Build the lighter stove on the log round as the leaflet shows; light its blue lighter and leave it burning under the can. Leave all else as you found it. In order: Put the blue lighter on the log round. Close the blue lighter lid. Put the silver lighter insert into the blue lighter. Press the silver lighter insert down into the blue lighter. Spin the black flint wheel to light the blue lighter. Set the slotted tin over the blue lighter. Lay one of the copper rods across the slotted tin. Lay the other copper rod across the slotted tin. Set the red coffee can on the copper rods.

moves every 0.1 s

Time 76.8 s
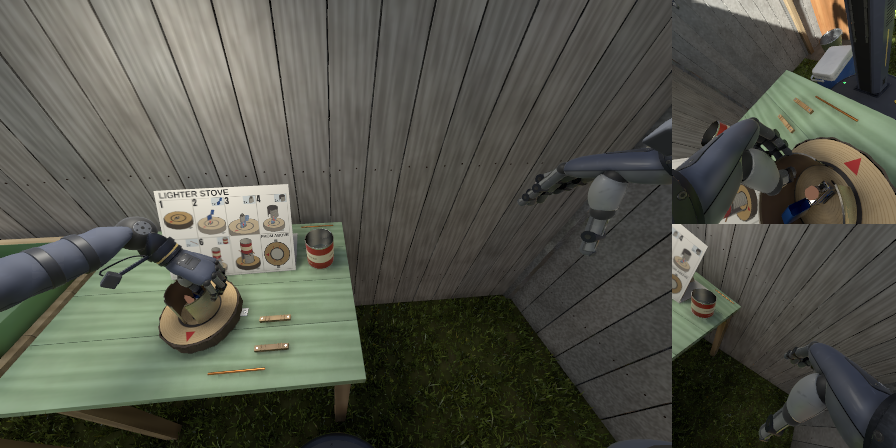C541 R585563315500600500490500600096t515488623i521606624m504606625r487607622l472604602e625521220 L414639328497600500401497513019t515471624i521437625m503437625r488439622l473436610e369567263

hold
Ll500497500
L500496500m501500500
L500490500
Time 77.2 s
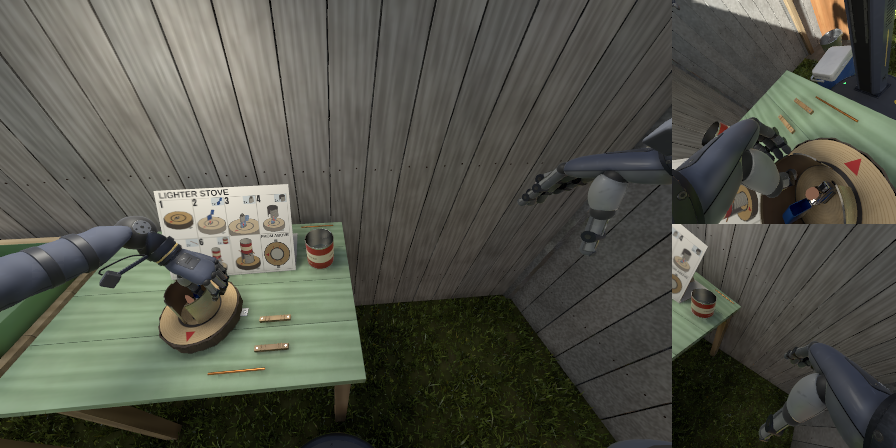C541 R585563315500600500490500600096t515488623i521606624m504606625r487607622l472604602e625521220 L414638328497600500401497513023t515472624i521434625m504434625r488433622l473431610e369567263

L500480500
L500471499
L500469499
L500476500
